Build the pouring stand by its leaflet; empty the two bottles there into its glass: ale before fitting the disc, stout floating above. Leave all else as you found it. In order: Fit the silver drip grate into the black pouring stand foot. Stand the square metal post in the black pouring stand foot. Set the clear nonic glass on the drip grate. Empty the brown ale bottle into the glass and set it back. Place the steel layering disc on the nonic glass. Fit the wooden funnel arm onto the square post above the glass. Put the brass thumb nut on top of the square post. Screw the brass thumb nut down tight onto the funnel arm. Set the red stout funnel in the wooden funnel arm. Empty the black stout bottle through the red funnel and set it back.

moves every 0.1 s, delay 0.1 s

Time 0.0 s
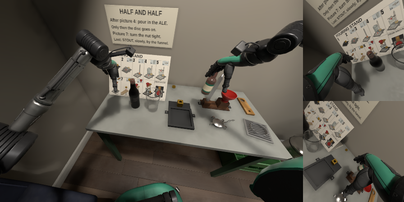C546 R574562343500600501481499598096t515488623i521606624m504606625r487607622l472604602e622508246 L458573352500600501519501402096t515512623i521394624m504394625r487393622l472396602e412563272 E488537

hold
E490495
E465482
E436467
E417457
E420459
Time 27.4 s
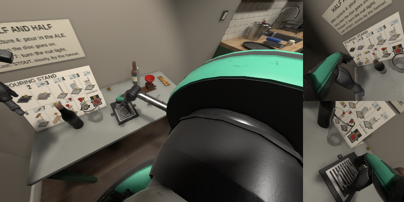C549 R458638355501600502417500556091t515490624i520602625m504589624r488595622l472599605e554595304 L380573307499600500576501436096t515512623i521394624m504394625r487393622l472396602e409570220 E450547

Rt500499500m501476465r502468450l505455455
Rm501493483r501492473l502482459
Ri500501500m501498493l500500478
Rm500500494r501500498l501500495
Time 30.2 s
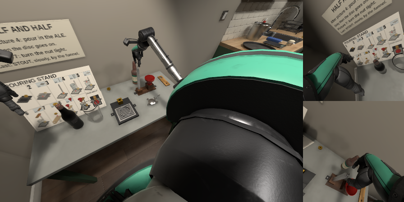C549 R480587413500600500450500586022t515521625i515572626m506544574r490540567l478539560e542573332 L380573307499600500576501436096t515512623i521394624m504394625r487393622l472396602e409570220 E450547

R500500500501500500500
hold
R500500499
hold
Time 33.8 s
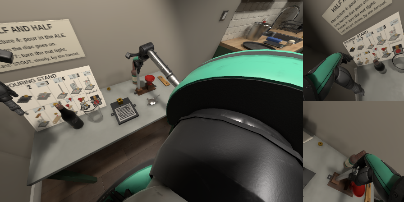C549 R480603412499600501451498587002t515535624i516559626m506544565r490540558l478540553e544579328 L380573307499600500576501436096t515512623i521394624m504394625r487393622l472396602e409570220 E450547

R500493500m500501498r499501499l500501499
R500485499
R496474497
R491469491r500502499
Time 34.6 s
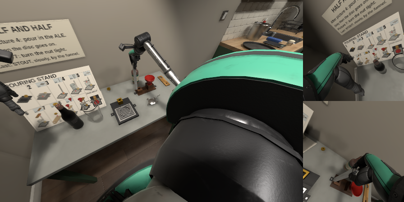C549 R473590406499600501451498587002t515535624i516559626m507545562r490543556l478542551e541577330 L380573307499600500576501436096t515512623i521394624m504394625r487393622l472396602e409570220 E450547

R459496460499500500500
R460501459
R461505461
R464507464
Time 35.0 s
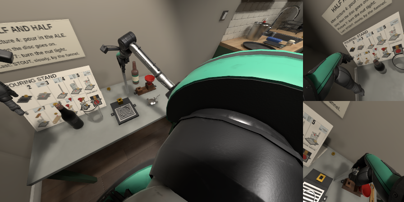C549 R457588390499600501451499587002t515535624i516559626m507545562r490543556l478542551e533580328 L380573307499600500576501436096t515512623i521394624m504394625r487393622l472396602e409570220 E450547

R474507474
R484506484
R493504493
R497502496
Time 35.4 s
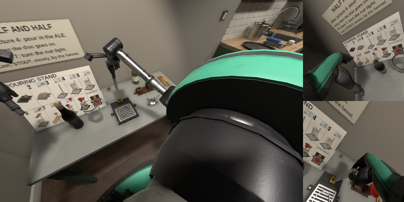C549 R446591380499600501451499587002t515535624i516559626m507545562r490543556l478542551e527582325 L380573307499600500577501436096t515512623i521394624m504394625r487393622l472396602e409570220 E450547

R500500499
hold
hold
hold
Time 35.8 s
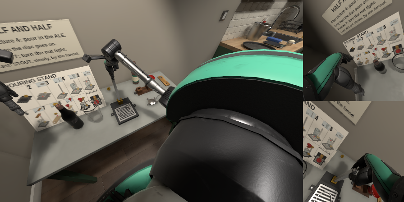C549 R445592378499600500451499587002t515535624i516559626m507545562r490543556l478542551e526583324 L380573307499600500576501436096t515512623i521394624m504394625r487393622l472396602e409570220 E450547

R501501500501500501500
R501502501501499501500
R502503501501499501500
R502503501501499501500
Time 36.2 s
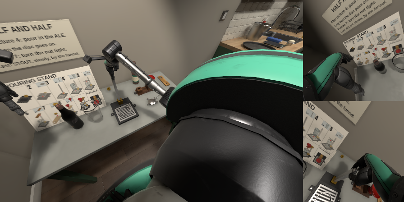C549 R445592379498600501450498587002t515535624i516559626m507545562r490543556l478542551e527583324 L380573307499600500576501436096t515512623i521394624m504394625r487393622l472396602e409570220 E450547

R502504501502498501500
R501504501
R501505500
R500505500
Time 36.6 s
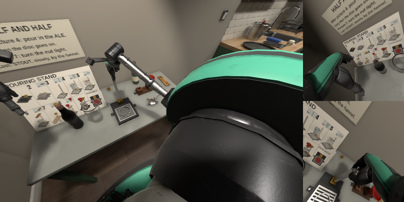C549 R445594379497600503449496586002t515535624i516559626m507545562r490543556l478542551e529584324 L380573307499600500576501436096t515512623i521394624m504394625r487393622l472396602e409570220 E450547

R500499500
hold
hold
hold
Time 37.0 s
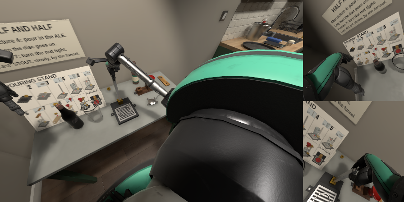C549 R445594380497600503449496586002t515535624i516559626m507545562r490543556l478542551e529584324 L380573307499600500576501436096t515512623i521394624m504394625r487393622l472396602e409570220 E450547

hold
hold
hold
R500501500500500501500
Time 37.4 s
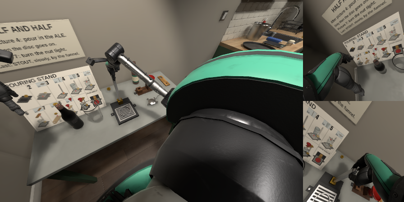C549 R445594380497600503449496586002t515535624i516559626m507545562r490543556l478542551e529584324 L380573307499600500576501436096t515512623i521394624m504394625r487393622l472396602e409570220 E450547

R500502500
R500503499
hold
R500503500
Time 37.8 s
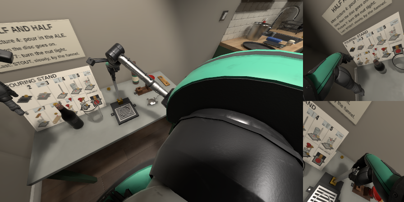C549 R445594380496600503449495586002t515535624i516559626m507545562r490543556l478542551e529584324 L380573307499600500576501436096t515512623i521394624m504394625r487393622l472396602e409570220 E450547

hold
R501502501
Rt506534483i507465480
R501501500
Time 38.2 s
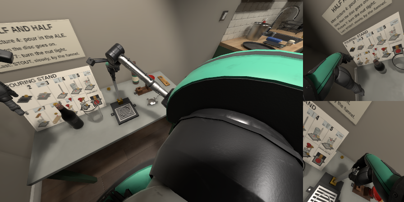C549 R445594380496600503449495586002t515535624i516559626m507545562r490543556l478542551e529584324 L380573307499600500576501436096t515512623i521394624m504394625r487393622l472396602e409570220 E450547

R500500499
R499500499
R498499501
R499499502
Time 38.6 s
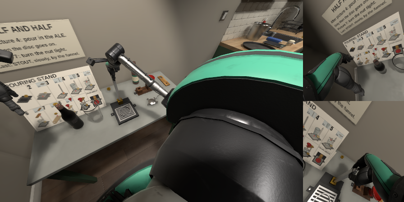C549 R445594379496600503449495586002t516535624i516559626m507545562r490543556l478542551e529584323 L380573307499600500576501436096t515512623i521394624m504394625r487393622l472396602e409570220 E450547

R500500501
R501502500
hold
R500503499
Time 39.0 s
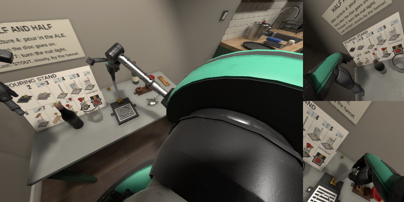C549 R445594380496600503449495586002t516535624i516559626m507545562r490543556l478542551e529584324 L380573307499600500576501436096t515512623i521394624m504394625r487393622l472396602e409570220 E450547

hold
R500501501
R501501501
hold
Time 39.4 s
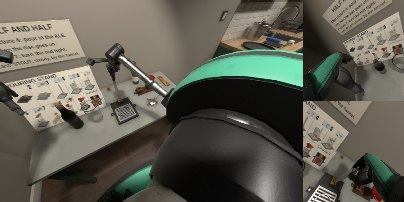C549 R445594380496600503449495586002t516535624i516559626m507545562r490543556l478542551e529584324 L380573307499600500576501436096t515512623i521394624m504394625r487393622l472396602e409570220 E450547

R502500499
R502500499
R502500499
R500499498
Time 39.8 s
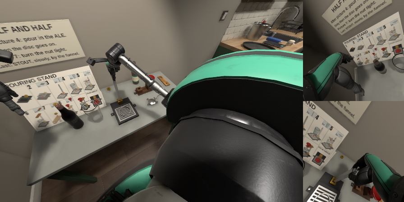C549 R446594380496600503449495586002t516535624i516559626m507545562r490543556l478542551e529584323 L380573307499600500576501436096t515512623i521394624m504394625r487393622l472396602e409570220 E450547

hold
R499501500
R500502501
hold
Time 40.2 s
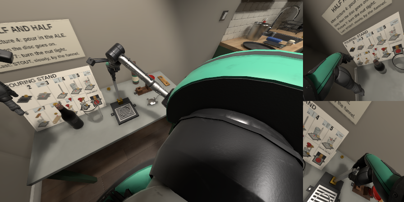C549 R446594379496600503449495586002t516535624i516559626m507545562r490543556l478542551e530584323 L380573307499600500576501436096t515512623i521394624m504394625r487393622l472396602e409570220 E450547

R500503500
R500502500t504534484
R500501499
R499501498
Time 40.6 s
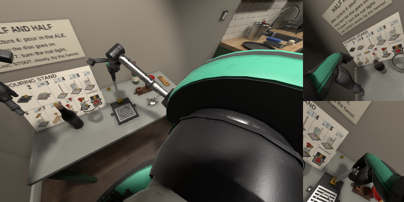C549 R446594380496600503449495586002t516535624i516559626m507545562r490543556l478542551e529584323 L380573307499600500576501436096t515512623i521394624m504394625r487393622l472396602e409570220 E450547

hold
R498500500
hold
R499499500
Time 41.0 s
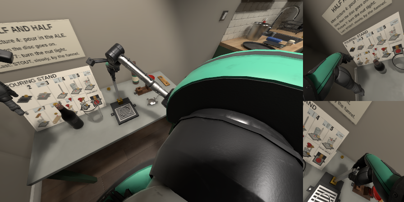C549 R445594379496600503449495586002t516535624i516559625m507545562r490543556l478542551e529584323 L380573307499600500576501436096t515512623i521394624m504394625r487393622l472396602e409570220 E450547

R498499501
R499500501
R500501500
R501502499
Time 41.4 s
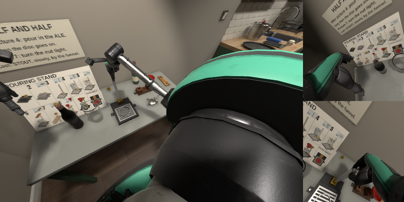C549 R445594379496600503449495586002t516535624i516559625m507545562r490543556l478542551e528584323 L380573307499600500576501436096t515512623i521394624m504394625r487393622l472396602e409570220 E450547

hold
R500503500
R500502501
R499501502
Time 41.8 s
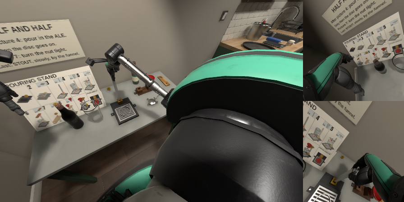C549 R445594379496600503449495586002t516535624i516559625m507545562r490543556l478542551e529584323 L380573307499600500576501436096t515512623i521394624m504394625r487393622l472396602e409570220 E450547

R500501502
hold
R500500501
R501500501
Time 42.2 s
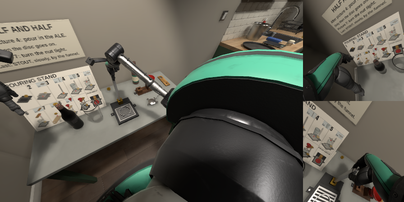C549 R445594380496600503449495586002t516535624i516559625m507545562r490543556l478542551e529584324 L380573307499600500576501436096t515512623i521394624m504394625r487393622l472396602e409570220 E450547

hold
R501499501
R501499500
R501501500
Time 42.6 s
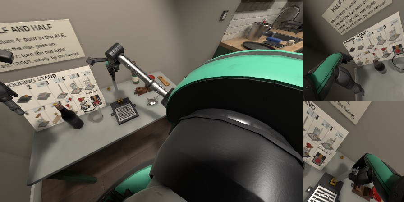C549 R445594380496600503449495586002t516535624i516559625m507545562r490543556l478542551e529584324 L380573307499600500576501436096t515512623i521394624m504394625r487393622l472396602e409570220 E450547

R500502500
hold
R500503500
hold
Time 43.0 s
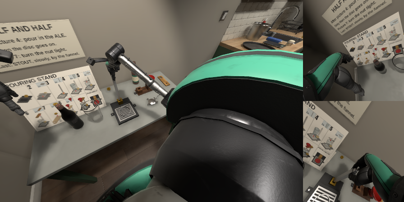C549 R445594380496600503449495586002t516535624i516559625m507545562r490543556l478542551e529584324 L380573307499600500576501436096t515512623i521394624m504394625r487393622l472396602e409570220 E450547

R501501500
R502501500
hold
R502500500
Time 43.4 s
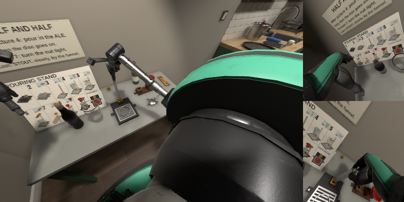C549 R445594380496600503449495586002t516535624i516559625m507545562r490543556l478542551e529584324 L380573307499600500576501436096t515512623i521394624m504394625r487393622l472396602e409570220 E450547

hold
R501500499
R501499498
R500500499
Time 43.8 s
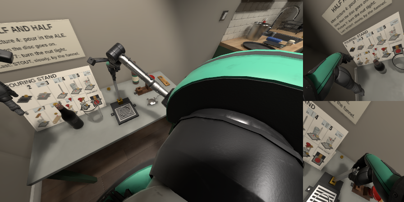C549 R446594380496600503449495586002t516535624i516559625m507545562r490543556l478542551e530584323 L380573307499600500576501436096t515512623i521394624m504394625r487393622l472396602e409570220 E450547

R500501500
R500502500
R500502500
R500503501
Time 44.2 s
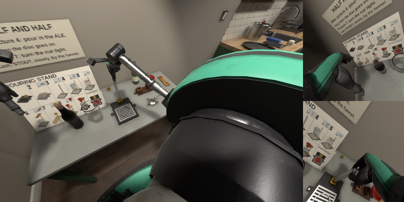C549 R446594380496600503449495586002t516535624i516559625m507545562r490543556l478542551e530584323 L380573307499600500576501436096t515512623i521394624m504394625r487393622l472396602e409570220 E450547

hold
R501501499
R501501498
R500501498
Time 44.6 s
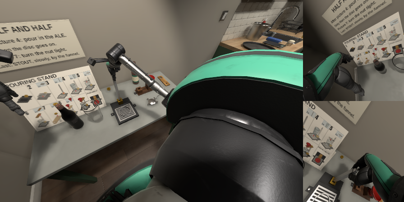C549 R446594380496600503449495586002t516535624i516559625m507545562r490543556l478542551e530584323 L380573307499600500576501436096t515512623i521394624m504394625r487393622l472396602e409570220 E450547

R499500499
R499500499
R500500499
R499499498
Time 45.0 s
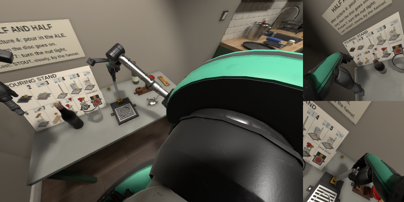C549 R446594379496600503449495586002t516534624i516559625m507545562r490543556l478542551e530585323 L380573307499600500576501436096t515512623i521394624m504394625r487393622l472396602e409570220 E450547

hold
R499501500
hold
R500502500
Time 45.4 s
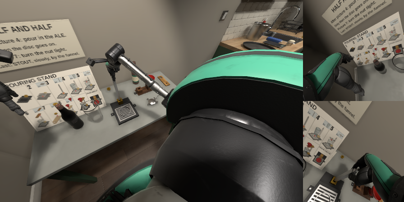C549 R446594379496600503449495586003t516534624i516559625m507545562r490543556l478542551e529585323 L380573307499600500576501436096t515512623i521394624m504394625r487393622l472396602e409570220 E450547

R500503500
hold
hold
R499502500
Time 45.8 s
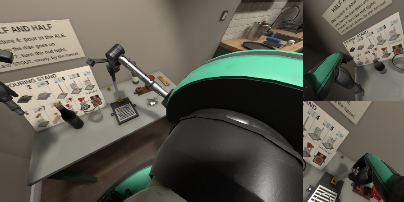C549 R445594379496600503449495586002t516534624i516559625m507545562r490543556l478542551e529585323 L380573307499600500576501436096t515512623i521394624m504394625r487393622l472396602e409570220 E450547

R499501500
R499501500
R498500500
R498500500
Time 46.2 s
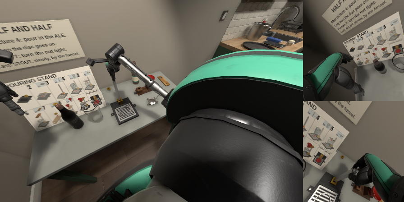C549 R445594379496600503449495586002t516534624i516559625m507545562r490543556l478542551e529585323 L380573307499600500576501436096t515512623i521394624m504394625r487393622l472396602e409570220 E450547

hold
R499499501
hold
R500501501
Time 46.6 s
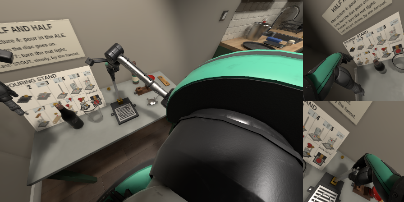C549 R445594379496600503449495586003t516534624i516559625m507545562r490543556l478542551e529584323 L380573307499600500576501436096t515512623i521394624m504394625r487393622l472396602e409570220 E450547

hold
R500502500
R500503500
R501503499
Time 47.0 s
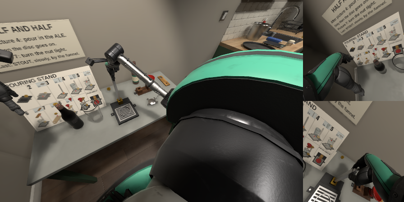C549 R445594379496600503449495586002t516534624i516559625m507545562r490543556l478542551e528584323 L380573307499600500576501436096t515512623i521394624m504394625r487393622l472396602e409570220 E450547

R500503500
R499501501
R499501502
hold
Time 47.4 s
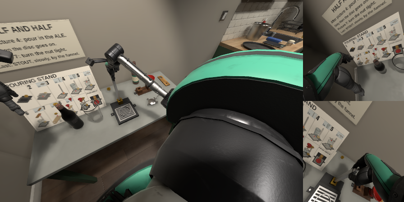C549 R445594379496600503449495586002t516534624i516559625m507545562r490543556l478542551e528584323 L380573307499600500576501436096t515512623i521394624m504394625r487393622l472396602e409570220 E450547

R500500502
hold
R501500501
R501499501
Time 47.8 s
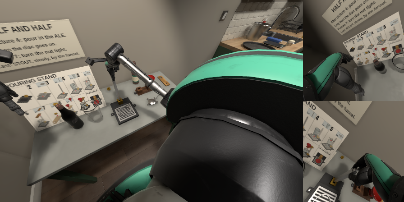C549 R445594380496600503449495586002t516534624i516559625m507545562r490543556l478542551e528584324 L380573307499600500576501436096t515512623i521394624m504394625r487393622l472396602e409570220 E450547

hold
R501501500
R500502500
hold
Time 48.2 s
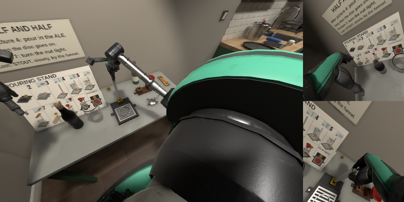C549 R445594380496600503449495586002t516534624i516559625m507545562r490543556l478542551e528584323 L380573307499600500576501436096t515512623i521394624m504394625r487393622l472396602e409570220 E450547

R500502500
R500502500
R500501500
R501501501
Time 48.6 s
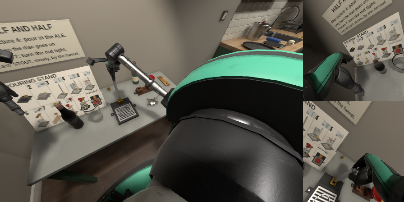C549 R445594380496600503449495586002t516534624i516559625m507545562r490543556l478542551e528584324 L380573307499600500576501436096t515512623i521394624m504394625r487393622l472396602e409570220 E450547

R501501500
R502500500
R502500500t503534483i507465480
hold
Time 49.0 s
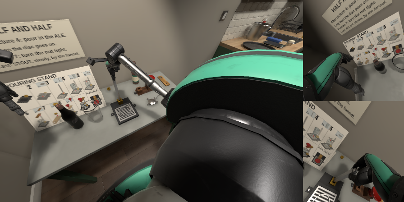C549 R445594380496600503449495586002t516534624i516559625m507545562r490543556l478542551e529584324 L380573307499600500576501436096t515512623i521394624m504394625r487393622l472396602e409570220 E450547

R501499499
R501500499
R500501500
R500502501
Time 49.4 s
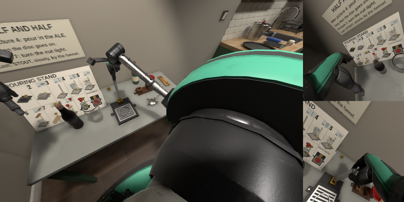C549 R446594380496600503449495586002t515535624i516559625m507545562r490543556l478542551e529584323 L380573307499600500576501436096t515512623i521394624m504394625r487393622l472396602e409570220 E450547

hold
R500502500
hold
R501501499
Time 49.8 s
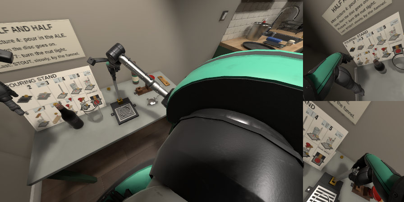C549 R446594380496600503449495586002t515535624i516559625m507545562r490543556l478542551e529584324 L380573307499600500576501436096t515512623i521394624m504394625r487393622l472396602e409570220 E450547

R502501498
hold
R500500499
R500500499
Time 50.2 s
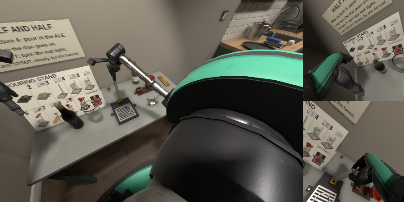C549 R446594380496600503449495586002t515535624i516559625m507545562r490543556l478542551e530585323 L380573307499600500576501436096t515512623i521394624m504394625r487393622l472396602e409570220 E450547

R500499499
R500499498
R500500499
R500501500t505534484i507465480
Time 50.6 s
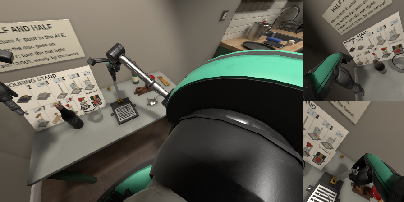C549 R446594379496600503449495586002t515535624i516559625m507545562r490543556l478542551e530585323 L380573307499600500576501436096t515512623i521394624m504394625r487393622l472396602e409570220 E450547

R500502500
hold
R500503500
hold
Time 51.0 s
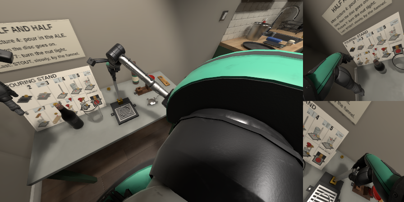C549 R446594379496600503449495586002t515534624i516559625m507545562r490543556l478542551e530585323 L380573307499600500576501436096t515512623i521394624m504394625r487393622l472396602e409570220 E450547

R500502500
R499501499
hold
R499500499
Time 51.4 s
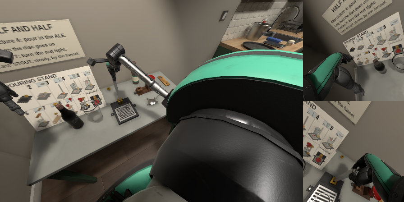C549 R446594379496600503449495586002t515534624i516559625m507545562r490543556l478542551e529585323 L380573307499600500576501436096t515512623i521394624m504394625r487393622l472396602e409570220 E450547

hold
R498500500
R498499500
R498499501
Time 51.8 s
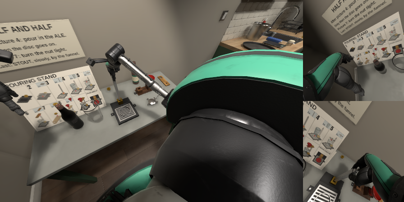C549 R445594379496600503449495586002t515534624i516558625m507545562r490543556l478542551e529585323 L380573307499600500577501436096t515512623i521394624m504394625r487393622l472396602e409570220 E450547

R499500501
R500502500
Rt506535483
hold
